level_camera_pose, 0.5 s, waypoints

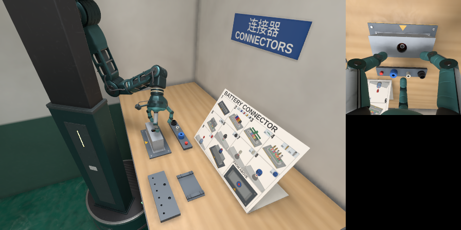R -78 525 697, 2 100 0, 14 0 99, 84, tips 0 -50 153, 44 25 152, -43 25 152. Base. Camera 1432, -1 56 83, 100 2 0
R481631424502600500514500599084t500500500i500500500m500500500 B500500500

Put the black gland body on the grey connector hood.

R487632434501600500496500600041t500523500i480489500m519489500
